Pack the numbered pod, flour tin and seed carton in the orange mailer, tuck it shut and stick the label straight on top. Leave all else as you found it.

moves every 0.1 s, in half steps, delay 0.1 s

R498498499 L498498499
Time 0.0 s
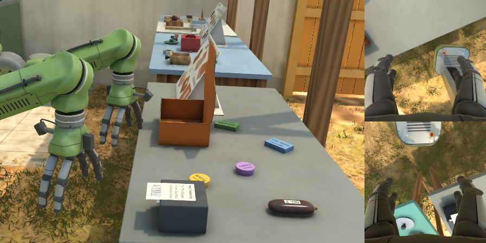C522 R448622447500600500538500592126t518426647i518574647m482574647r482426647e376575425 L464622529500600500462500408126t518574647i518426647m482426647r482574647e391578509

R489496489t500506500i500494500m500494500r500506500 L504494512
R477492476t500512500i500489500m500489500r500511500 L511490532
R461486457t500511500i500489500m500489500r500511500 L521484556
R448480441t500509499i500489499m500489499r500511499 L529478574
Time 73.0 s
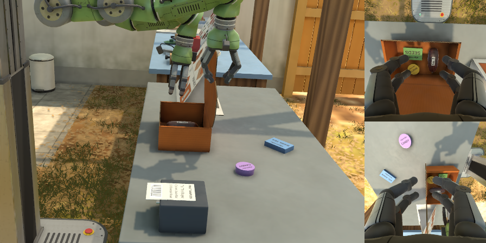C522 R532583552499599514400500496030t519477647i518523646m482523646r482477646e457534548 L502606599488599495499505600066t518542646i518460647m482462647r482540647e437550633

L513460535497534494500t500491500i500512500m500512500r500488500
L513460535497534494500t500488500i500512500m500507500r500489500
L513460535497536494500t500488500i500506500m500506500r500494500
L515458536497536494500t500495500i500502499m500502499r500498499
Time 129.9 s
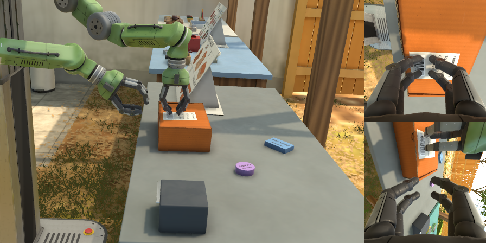C522 R474612563584554506554416504024t519480646i518520647m482520646r482480647e353558531 L503623591500600500600500508013t519515646i518486647m482485646r482515647e437561628

L510516503
L502520500
L498514500
hold
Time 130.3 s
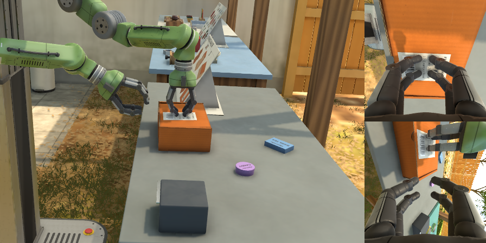C522 R474612564584554506554416504024t519480646i518520647m482520646r482480647e353558531 L506626591501600500600499508013t519514646i518486647m482485646r482513646e438560628

hold
hold
Lr500502501
hold
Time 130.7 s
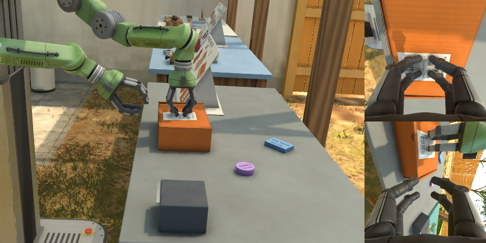C522 R474612564584554506554416504024t519480646i518520647m482520646r482480647e353558531 L506626591501600500600499508013t519514646i518486647m482485646r482513646e438561628

Rt500494500i500506500m500506500r500494500 L494508503t500507501i500493500m500494500r500509501
Rt500488500i500512500m500512500r500488500 L494500503t500514500i500485499m500489500r500517500
Rt500484500i500517500m500517500r500484500 L496482503t499522500i500477499m500484500r500525500
Rt500482500i500519500m500519500r500482500 L498460500t499527499i500479499m500482500r500530498
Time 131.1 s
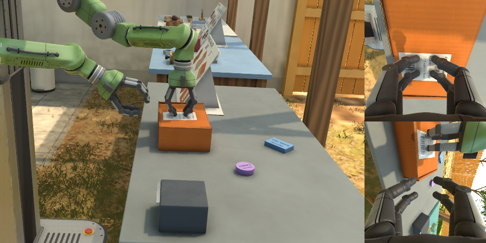C522 R474612563584554506554416504044t519469646i518530647m482529646r482470647e353558531 L506624591500600500600500508037t518527647i518474646m482476646r482526647e438560628

Rt500483500i500518500m500519500r500482500 L493440507t500518499i500482500m500481500r500520499
Rt500488500i500513500m500513500e500498500 L483430521t500513500i500485501m500481500r500514500e488494512
L469434541r500506501
R496498503 L454450559t500503501
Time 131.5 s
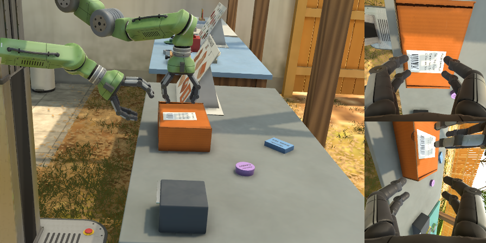C522 R474612563584555506554416504078t519453646i518547647m482547646r482453647e353558531 L503611595501600500600499508077t518547646i518454647m482455647r482548646e434559631

L444464573
L440472579
L440474579
L440474577
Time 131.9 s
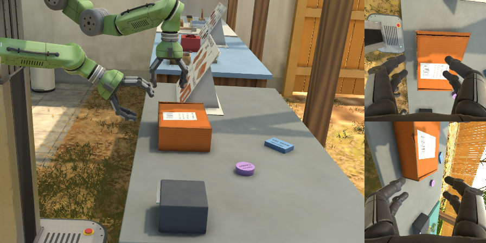C522 R474612564584554506554416504079t519452646i518548647m482548646r482453647e353558531 L491604611501600500600499508080t518548647i518452647m482452647r482549646e421560640

L440474577r500499500
L440476577
Re500506500 L447478568e441474527
L457482555e452472519
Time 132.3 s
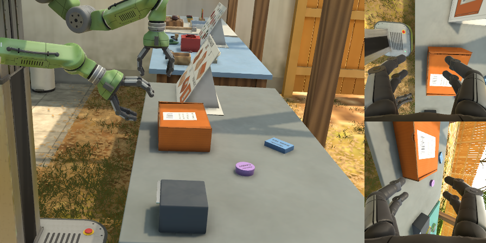C522 R474612564584554506554416504079t519452646i518548647m482548646r482453647e353558531 L479599627501600499600499508080t518548647i518452647m482452647r482548646e407558647

L471488536
L488496516
L499500504
hold
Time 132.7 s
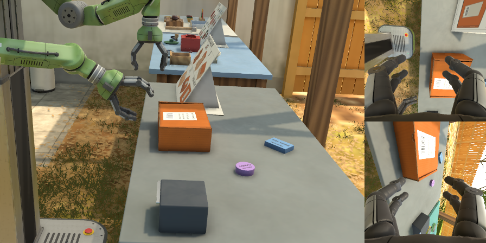C522 R474612564584554506554416504079t519452646i518548647m482548646r482453647e353558531 L475597631501600500600499508080t518548647i518452647m482452647r482548646e403556649

hold
hold
hold
hold
hold
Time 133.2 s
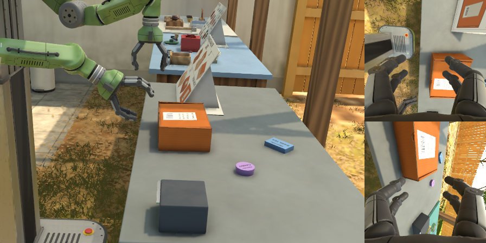C522 R474612564584554506554416504079t519452646i518548647m482548646r482453647e353558531 L475597631500600500600500508080t518548647i518452647m482452647r482548646e403556649

hold
hold
hold
hold
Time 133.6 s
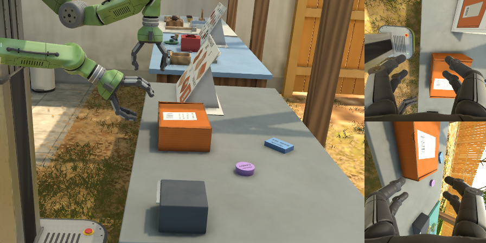C522 R474612564584554506554416504079t519452646i518548647m482548646r482453647e353558531 L475597631500600500600500508080t518548647i518452647m482452647r482548646e403556649

hold
hold
hold
hold
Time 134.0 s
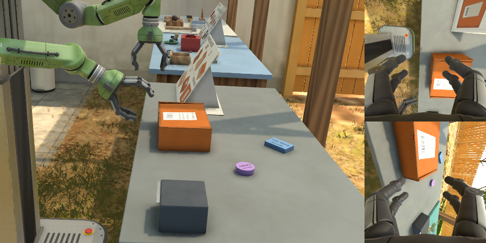C522 R474612564584554506554416504079t519452646i518548647m482548646r482453647e353558531 L475597631500600500600500508080t518548647i518452647m482452647r482548646e403556649

done
